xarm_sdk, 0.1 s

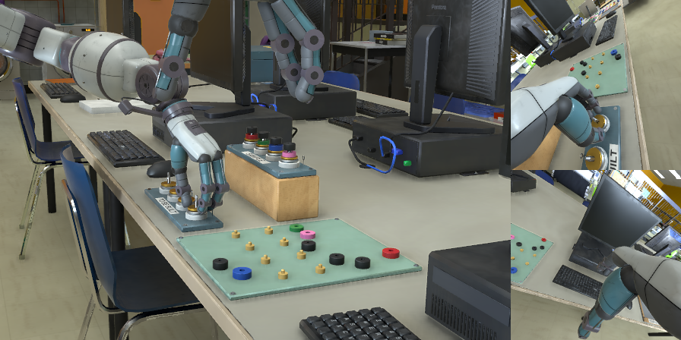R 585 -420 342, 0 0 -100, 100 0 0, 119, tips 21 -14 152, 30 130 154, 6 130 155. L 618 207 38, 0 1 -100, -62 78 0, 32, tips 21 -30 154, 33 -84 154, 9 -81 155. Base. Camera 459 -1159 428, 19 95 -23, 98 -20 1
right.set_servo_cartesian([585.3, -419.8, 341.9, -179.9, 0.0, 90.0])
right.set_gripper_position(850)
right.move_thumb(21.3, -13.6, 151.9)
right.move_index(29.9, 129.6, 153.6)
right.move_middle(5.7, 130.2, 154.5)
left.set_servo_cartesian([617.9, 207.3, 38.2, 179.7, 0.2, -141.4])
left.set_gripper_position(226)
left.move_thumb(21.1, -30.4, 153.6)
left.move_index(33.4, -83.5, 154.5)
left.move_middle(9.1, -81.4, 154.6)
base.move(0.0, 0.0, 0.0)

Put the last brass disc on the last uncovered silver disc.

right.set_servo_cartesian([585.1, -419.8, 342.1, -179.9, 0.0, 90.0])
left.set_servo_cartesian([617.8, 207.3, 63.1, 179.7, 0.3, -141.3])
left.set_gripper_position(256)
left.move_thumb(21.1, -29.6, 153.7)
left.move_index(33.3, -85.5, 154.4)
left.move_middle(9.1, -84.9, 154.5)
base.move(0.0, 0.2, 0.0)
